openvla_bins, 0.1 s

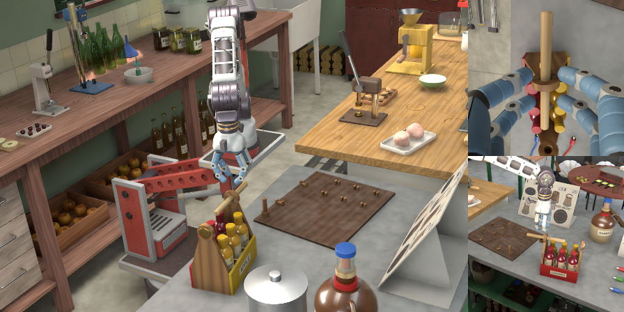R -4 59 1791, 8 89 44, 92 10 -37, 26, tips 19 -21 146, 18 21 146, -18 21 146, -18 -21 147. Base. Camera 1110, -8 -89 -44

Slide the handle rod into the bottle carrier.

123 135 118 128 127 128 56 128 128 128 128 128 128 128 128 128 128 128 128 128 128 128
